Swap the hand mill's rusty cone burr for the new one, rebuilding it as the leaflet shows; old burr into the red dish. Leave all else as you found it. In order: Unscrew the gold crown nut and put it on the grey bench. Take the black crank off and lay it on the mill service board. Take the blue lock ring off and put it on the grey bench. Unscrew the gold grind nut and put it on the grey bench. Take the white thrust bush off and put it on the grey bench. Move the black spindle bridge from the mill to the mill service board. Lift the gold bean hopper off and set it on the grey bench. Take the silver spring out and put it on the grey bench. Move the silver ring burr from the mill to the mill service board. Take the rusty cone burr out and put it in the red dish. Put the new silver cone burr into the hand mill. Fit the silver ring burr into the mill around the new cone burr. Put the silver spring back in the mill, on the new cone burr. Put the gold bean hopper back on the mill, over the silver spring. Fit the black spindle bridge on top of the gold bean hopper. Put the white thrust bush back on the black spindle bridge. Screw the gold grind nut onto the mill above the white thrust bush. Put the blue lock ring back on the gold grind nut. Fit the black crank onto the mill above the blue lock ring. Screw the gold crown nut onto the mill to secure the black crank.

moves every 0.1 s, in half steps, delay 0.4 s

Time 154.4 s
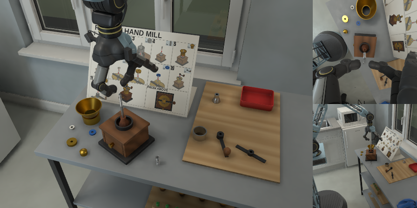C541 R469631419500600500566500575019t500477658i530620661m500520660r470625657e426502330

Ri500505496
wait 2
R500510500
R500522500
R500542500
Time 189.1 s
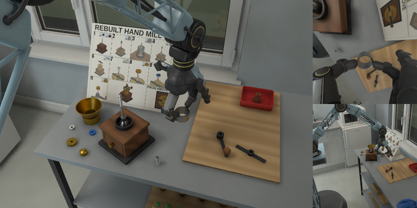C541 R514656422500600501566499575039t500468658i530595676m500530660r470599675e453521348

R420428494
R418430496
R414434494
R417444497
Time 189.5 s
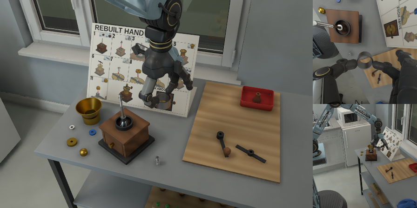C541 R499641421501600501566499575039t500468658i530595676m500530660r470599675e441511340

R421460496
R439484496
R462506498
R483520499
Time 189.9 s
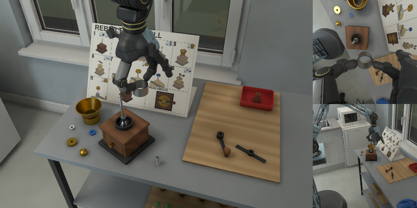C541 R482627420501600501566499575039t500468658i530595676m500530660r470599675e432503331

R496524501
R500516500
R500510500
hold
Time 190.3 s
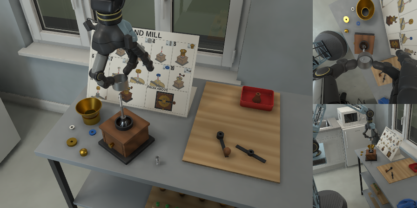C541 R470623419501600500566499575039t500468658i530595676m500530660r470599675e426500326

R500502500
hold
hold
hold
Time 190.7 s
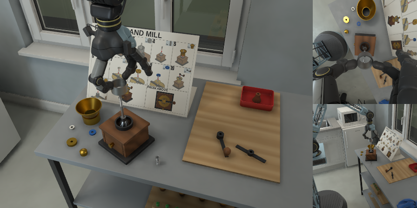C541 R469627419500600500566500575039t500468658i530595676m500530660r470599675e427501328

R500502500
R500510500
R500522500
R500536500
R499554498e499514527
R500572497
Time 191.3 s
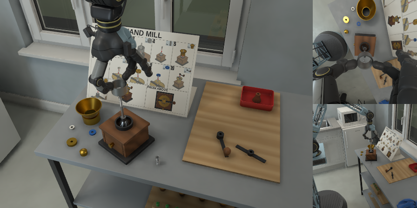C541 R469627419500600500566500575039t500468658i530595676m500530660r470599675e427501328

R500584500
R501586502
R500580500
R500566500
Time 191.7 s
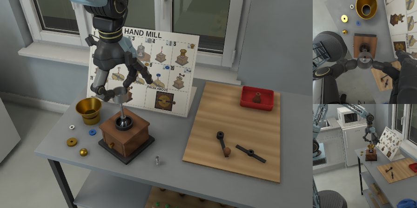C541 R469636419500600500566500575039t500468658i530595676m500530660r470599675e427503331

R500546500
R500528497
R499516498
R499514498
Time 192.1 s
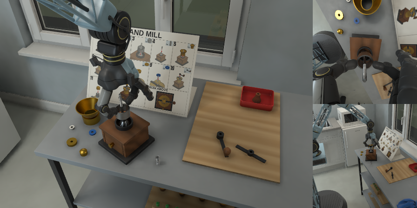C541 R469653420500600500566500575039t500468658i530595676m500530660r470599675e429508340

R501514502
R501512502
R500510500
R499510498
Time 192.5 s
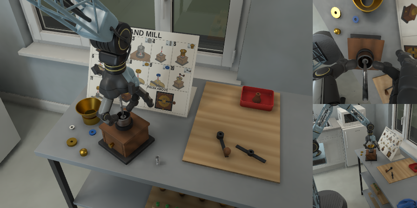C541 R469659419500600500566500575039t500468658i530595676m500530660r470599675e430511343

hold
hold
Rt500505498m500491497
Rt500502499m500497499
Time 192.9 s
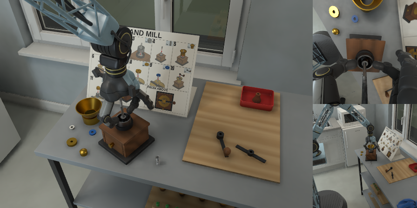C541 R469662419500600500566500575039t500468658i530595676m500530660r470599675e431512345

R500500500t500499500m500501500
hold
Rt500498500
Rt500497500i500507497m500503500r500506497
Rt500495502i500517491m500505502r500514491
Ri500517490m500504502r500518488
R500492500i500516490r500515489
R500480500i500513490r500512491
R500462500t500499500i500511491r500508493
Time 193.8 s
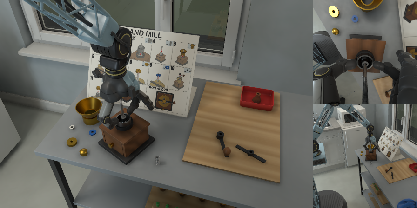C541 R469662419500600500566500575043t500466658i530599675m500532660r470603673e431512345

R502444499
R502426499i500505496
R502412499
R499414498r500501499
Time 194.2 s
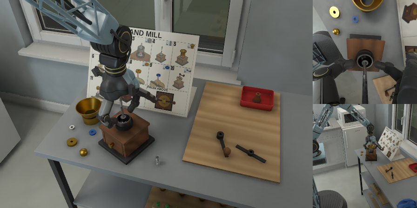C541 R469659419500600500566500575049t500463660i530618662m500535662r470621661e431511344

R502426499t500501498m500499498
R520456483t500505498m500496498
R546486461t500508498m500493498
R569520442t500510499m500490499
